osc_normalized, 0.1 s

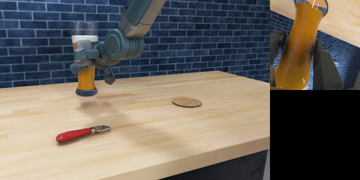R 860 326 125, 86 34 -37, -37 93 -1, 70. Camera 56 470 269, 88 -39 -26, -40 -92 1

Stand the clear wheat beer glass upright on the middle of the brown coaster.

[-0.023, -0.081, 0.006, -0.008, -0.010, -0.021, -0.34]
